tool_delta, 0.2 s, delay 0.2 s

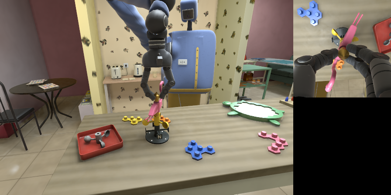R 37 199 583, 0 100 0, -100 0 1, 16, tips 0 -19 176, 15 19 177, -15 19 178. Camera 403, -1 34 94, 100 4 0

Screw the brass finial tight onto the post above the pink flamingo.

R503501500500501596485t500514494i500490497m500489496
